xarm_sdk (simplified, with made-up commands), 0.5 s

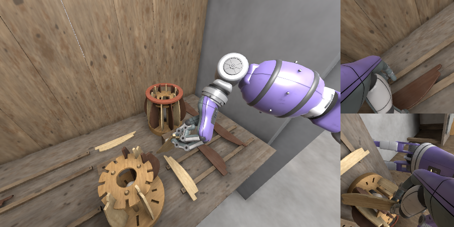R 384 -33 267, 8 83 -55, -88 -19 -43, 1, tips 16 39 125, 24 56 126, 6 55 125, -10 43 56. L 263 681 78, -17 -10 -98, -85 -48 20, 45, tips 14 -5 122, 15 -88 122, 6 -43 74, -10 -40 66. Base. Camera 148 -4 557, 77 -4 -64, -5 -100 0
right.set_servo_cartesian([384.1, -32.7, 267.3, -142.3, 46.0, -48.5])
right.set_gripper_position(9)
right.move_thumb(16.1, 39.2, 125.0)
right.move_index(23.5, 55.9, 125.6)
right.move_middle(5.6, 54.5, 124.9)
right.move_ring(-9.9, 43.1, 55.8)
left.set_servo_cartesian([262.7, 681.0, 78.2, 168.8, -0.1, -60.4])
left.set_gripper_position(399)
left.move_thumb(14.2, -5.4, 122.1)
left.move_index(15.0, -88.0, 122.3)
left.move_middle(6.4, -43.1, 73.7)
left.move_ring(-10.0, -39.8, 65.8)
base.move(0.0, 0.0, 0.0)

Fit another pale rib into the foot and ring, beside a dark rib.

right.set_servo_cartesian([372.3, -48.4, 282.7, -153.8, 44.8, -54.5])
right.set_gripper_position(3)
right.move_thumb(15.1, 55.2, 119.0)
right.move_index(22.2, 48.1, 122.8)
right.move_middle(5.4, 49.0, 122.3)
right.move_ring(-9.8, 43.1, 55.7)
left.set_servo_cartesian([262.8, 681.1, 78.3, 168.8, -0.1, -60.4])
left.move_thumb(14.1, -5.4, 122.1)
left.move_middle(6.4, -43.2, 73.5)
left.move_ring(-10.0, -39.9, 65.6)
